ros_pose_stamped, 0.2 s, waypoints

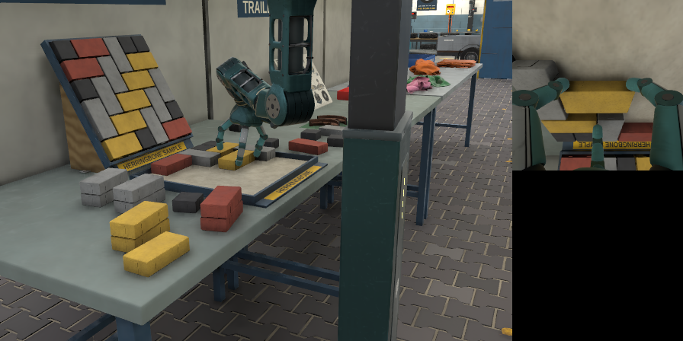R 299 -215 44, 23 -3 -97, 59 80 12, 103, tips 0 -57 152, 50 29 152, -56 32 153. Base. Camera -264 1046 414, 36 -89 -29, -93 -37 -2
pose: {position: {x: 0.2990, y: -0.2155, z: 0.0441}, orientation: {x: 0.318, y: 0.941, z: 0.025, w: 0.116}}
gripper: {position: 0.1029}
thumb: {thumb_x: 0.0000, thumb_y: -0.0571, thumb_z: 0.1524}
index: {index_x: 0.0495, index_y: 0.0286, index_z: 0.1522}
middle: {middle_x: -0.0563, middle_y: 0.0325, middle_z: 0.1525}
base: {forward: 0.0000, left: 0.0000, turn_left: 0.000}

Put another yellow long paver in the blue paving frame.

pose: {position: {x: 0.3180, y: -0.2187, z: 0.0440}, orientation: {x: 0.318, y: 0.940, z: 0.025, w: 0.116}}
gripper: {position: 0.1008}
thumb: {thumb_x: 0.0000, thumb_y: -0.0569, thumb_z: 0.1525}
index: {index_x: 0.0494, index_y: 0.0287, index_z: 0.1528}
middle: {middle_x: -0.0529, middle_y: 0.0304, middle_z: 0.1525}
